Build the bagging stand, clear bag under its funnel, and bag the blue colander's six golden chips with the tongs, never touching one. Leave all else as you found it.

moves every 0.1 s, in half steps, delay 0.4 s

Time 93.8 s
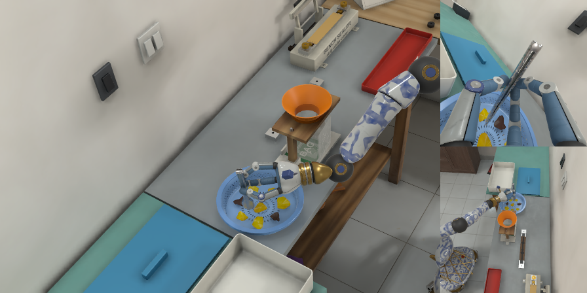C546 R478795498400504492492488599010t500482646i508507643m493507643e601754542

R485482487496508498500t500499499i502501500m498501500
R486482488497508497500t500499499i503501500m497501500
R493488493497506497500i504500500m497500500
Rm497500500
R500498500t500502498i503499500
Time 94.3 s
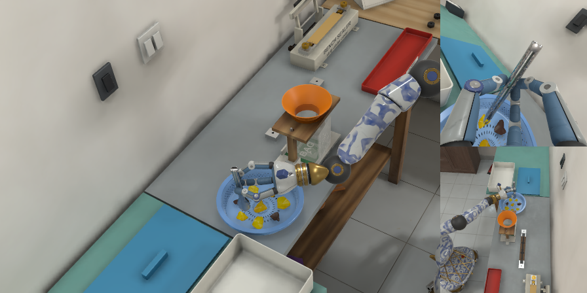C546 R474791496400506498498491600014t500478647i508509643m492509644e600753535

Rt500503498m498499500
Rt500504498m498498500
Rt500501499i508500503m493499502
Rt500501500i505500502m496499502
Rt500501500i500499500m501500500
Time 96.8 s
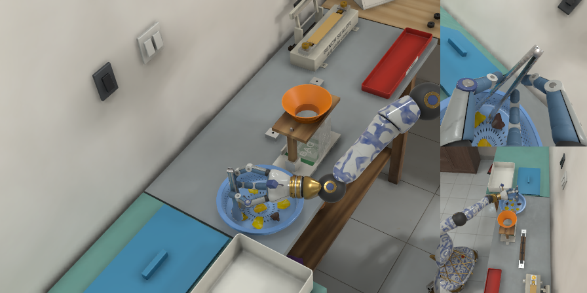C546 R472800501402506520519489598031t500470647i518512646m484512646e598763525

Rt500504499i496498498m503497498
Rt500507497i491496496m507495496
Rt500510497i489495495m509494495
Rm508495496
Rt500508498i495496498
Ri497495499
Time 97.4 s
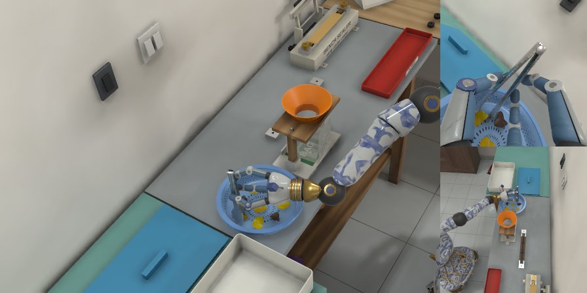C546 R472801501402506520519489598028t500471647i515512645m486511645e598764525

Rt500508498m504496499
R500494500
R500472500
R503444503
R511418512499498499500
R522404524499496499500
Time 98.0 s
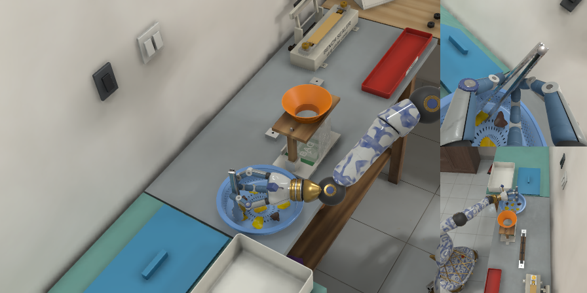C546 R472801501402506520519489598019t500474646i509511643m491510644e598763525

R539402540499492499500t500509497i498495498m502495498e526404582
R552408553499488499500
R557412559497488500500
R557414559497488500500
R557414559497488500500
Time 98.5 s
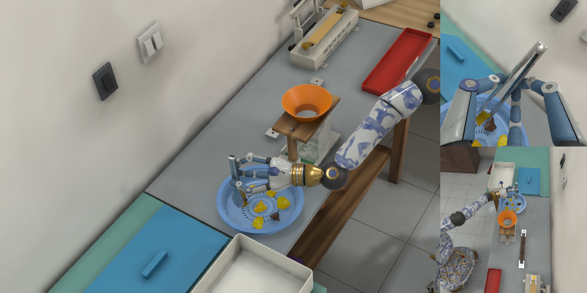C546 R476784504402506518517489598019t500474647i510511643m492510644e601745536

R557414562497488500500
R560418562497488500500
R564424566497490500500
R568438574499492499500i498494498m501494498
R570454579499494499500
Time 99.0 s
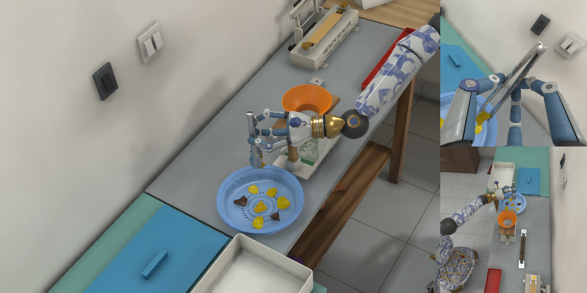C546 R491761519400507507506492599019t500475647i510510643m491510644e618721557

R574472584
R577484587499498501500
R577492590e591498563
R573504585500498500500e584510562
R552530563
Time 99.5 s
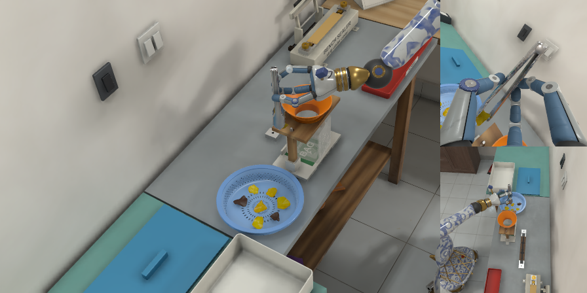C546 R508745538400508499499493600019t500474647i510510643m491510644e641707571

R531552537
R513558518
R504548507
R500528500t500509496i499494498m500494499
R500510500
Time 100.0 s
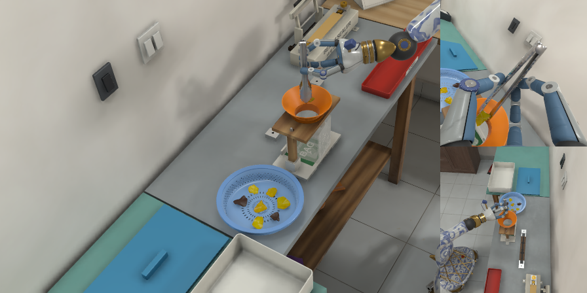C546 R526748557400508498497493600019t500474647i510510643m491510644e658710585

hold
hold
R500498500
hold
R500498500
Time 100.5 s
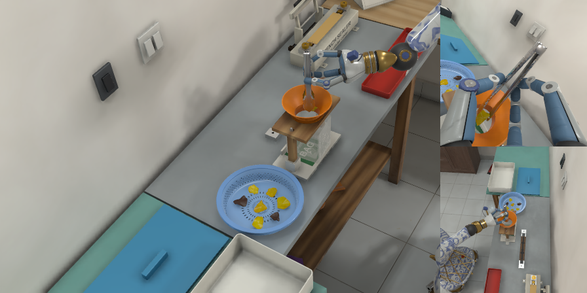C546 R527757558400508498497493600019t500474647i510510643m491509644e656715588

R500496500
hold
hold
R500500500i499496499m501496499
Rt500504499i500497500m500497500
Rt500499500i501500500m499500500
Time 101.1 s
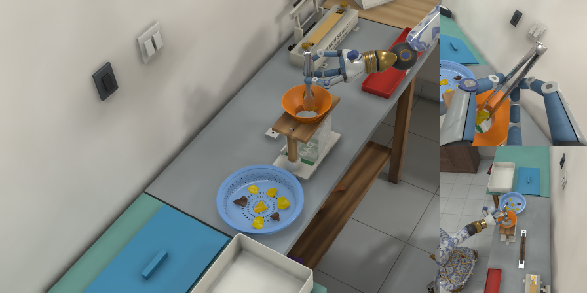C546 R527756559400508498497493600019t500474646i510510643m491509644e656714588

Ri501500500m499500500
Rt500499500i502501500m498501500
Rt500499500m498501500
Ri502501500
Rt500501499i502500500m498500500
hold
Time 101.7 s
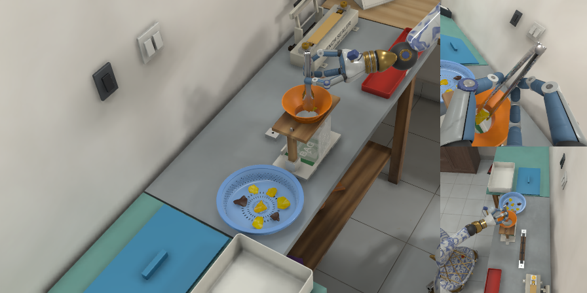C546 R527756559400508498497493600022t500471647i510510643m490510644e656714588

Ri502499500m498499500
hold
R500484500t500503499
R500460500i501498500m499498500
R488446484
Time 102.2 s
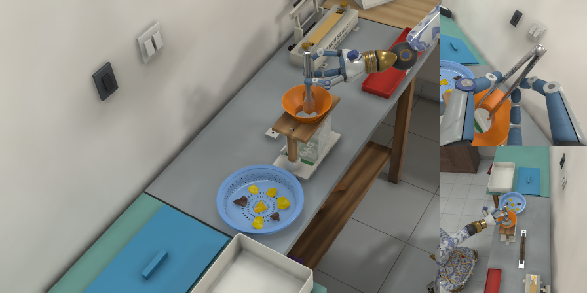C546 R527756559400508498497493600027t500469647i512512643m488512644e656714588

R468446459503496500500t500503499
R446458435503494500500
R433478421503492500500t500503499m500498500
R429498413503492500500t500503499
R429510411503492500500i500498500
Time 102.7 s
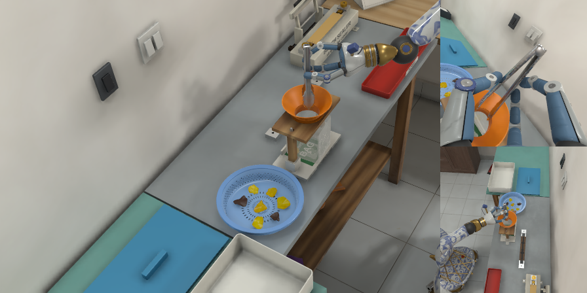C546 R525748556400508498497493600027t500469647i513512643m487511644e656708582

R433526412503494500500t500503499m501499499
R437544417503496500500
R445564423503496500500t500503499
R455578430
R462588435
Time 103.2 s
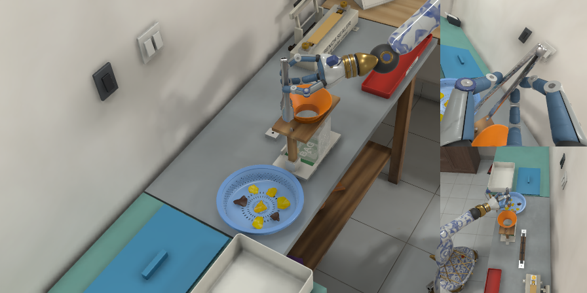C546 R507745535401508491490490599026t500470646i513511643m487511644e636711571

R463594436t500503500i499499499m500499500
R464594438
R466592439
R474590451
R482588465
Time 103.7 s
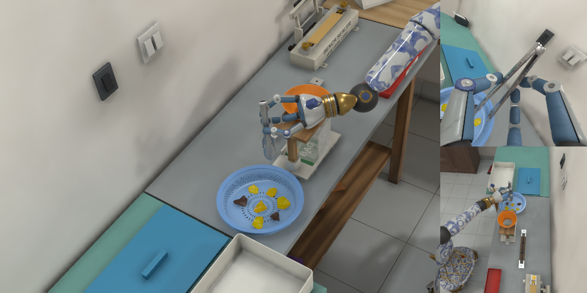C546 R494764515401508488488489599026t500470646i513511643m488511644e616727561

R491578484
R497562494t500502499
R501538499
R503516500
Rm501499500
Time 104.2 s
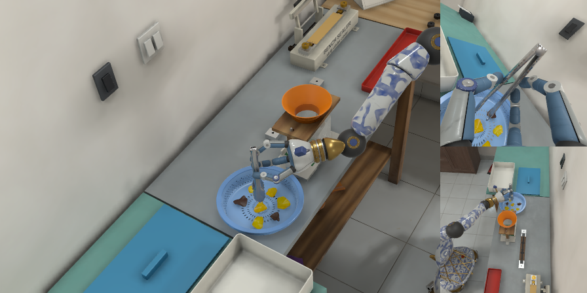C546 R486788502401508488488489599025t500471647i513511643m488511644e605746553

Ri499499500
R500500500
Rt500500499i501499500m499500500
Rt500499499i502500500
Rt500499500m498500500
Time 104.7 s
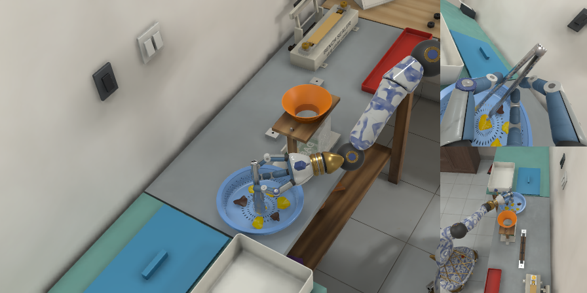C546 R486794502401508488488489599025t500471646i513511643m488511644e604749553

hold
Rm499500500
R500496500
hold
R500496500t500503499i501499500
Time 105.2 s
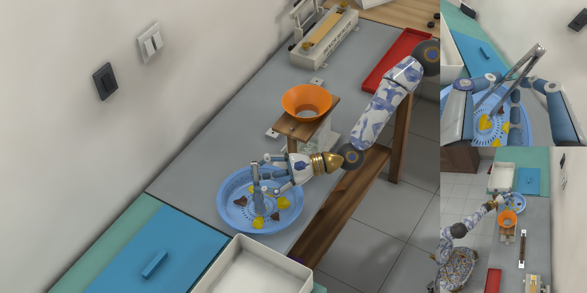C546 R486795502401508488488489599029t500468646i514512643m486512644e604749553

hold
hold
R501504518
R501510534499502499500
R501520534
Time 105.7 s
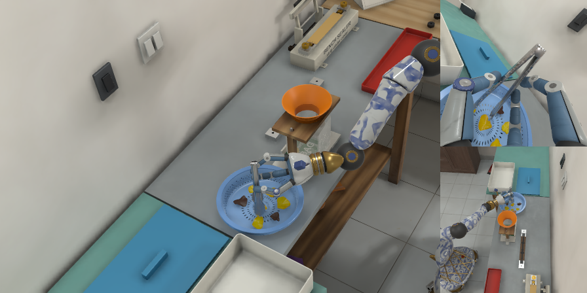C546 R486794502401508488488489599030t500467647i514512643m486512644e604749553

R502526523t500503500
R501530513m499498500
R500526506m499498499
R500516500
hold
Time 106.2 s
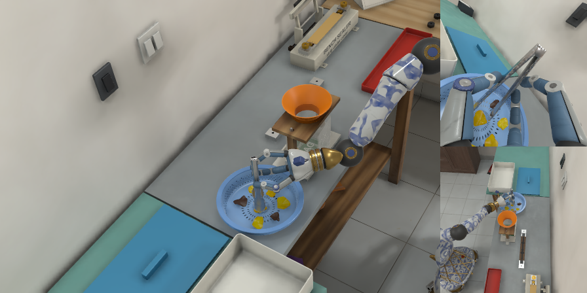C546 R486797508401509489488489599030t500468646i514512643m486512644e605751556

Rt500502499
Ri500499500
Ri505499504m493500503
Rt500501500i503498503
Rt500500501i501498502
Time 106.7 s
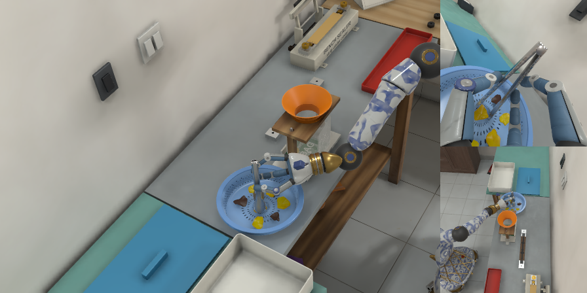C546 R486802509401509489488489599030t500469646i515512643m486512643e605754556

Ri497497500m497500501
Rt500502500i500498500m500499500
Rt500506498i496496498m505496498
Rt500510497i492494496m509494496
Rt500510496i490493494m510494495
Rm507496497
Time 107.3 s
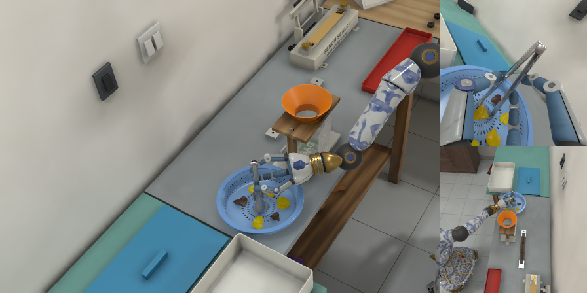C546 R486802509401509489488489599035t500468648i517512647m479513646e605754556

Rt500507498i494494497m504497499
Ri497495499
Ri496496499m503498499
Rt500506499i496496498m503498499
Ri495495498m503498499
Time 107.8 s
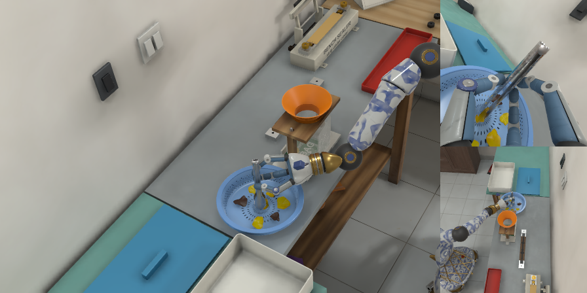C546 R486802509401509489488489599017t500475645i510508643m489507642e605754556

Rt500506498
Rt500507498m503497499
hold
Rt500508497i496494497
hold
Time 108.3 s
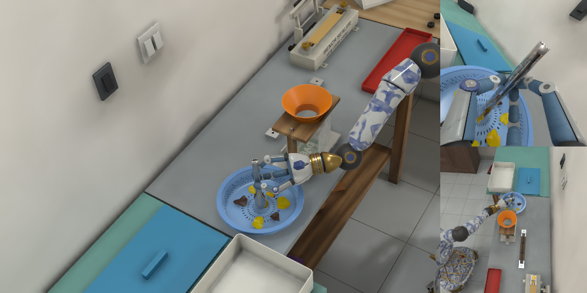C546 R486802509401509489488489599013t500477646i507507643m491506642e605754556

hold
R500476500
R500450500
R501422501
R504404504
R511396512
R518394519500502500500t500508497i497493498m503496499e535422514
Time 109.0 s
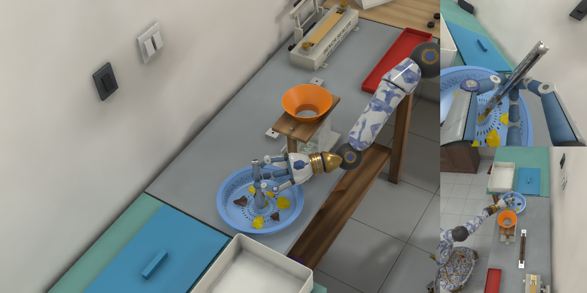C546 R486798509401509489488489599012t500477646i507507643m492506643e606750556

R525398534500504500500e544422519
R532404544500506500500e551422521
R539410551500506500500
R543416556499506499500
R548424562499506499500
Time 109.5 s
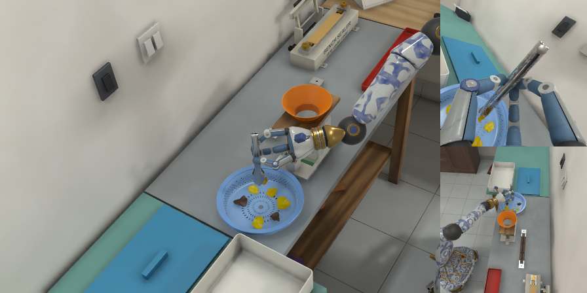C546 R489773512401509490489489599012t500477646i507506644m492506643e614730560

R554432567
R556446573500504500500m502495498
R562462579
R566478584500502500500
R568490586
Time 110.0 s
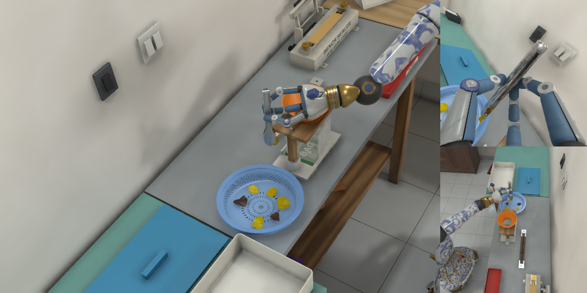C546 R501751527401510496495490599012t500477646i507506644m492505644e631711565

R568500586
R564508582
R547530560
R525552534
R508558514
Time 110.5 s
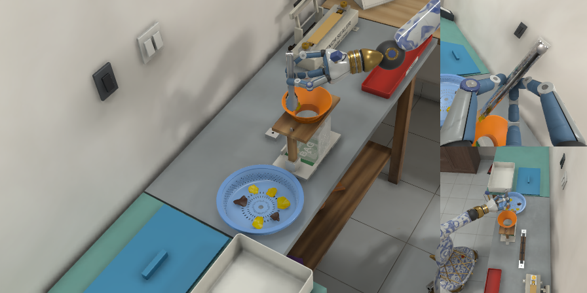C546 R518744548401510498496490599012t500477646i507506644m492505644e653704576

R503548506
R501528501t500509497i497493497m501496498
hold
hold
hold
